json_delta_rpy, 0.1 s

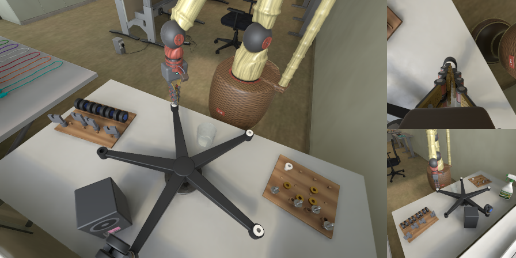R 461 -95 149, 0 0 -100, -98 22 0, 0. Base. Camera 851 361 679, -48 -41 -78, -70 71 6

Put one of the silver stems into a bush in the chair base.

{"arm": {"position": {"x": -1.0, "y": 15.9, "z": 3.3}, "rotation": {"roll": 0.1, "pitch": -0.1, "yaw": 1.7}, "grip": 0.16}}
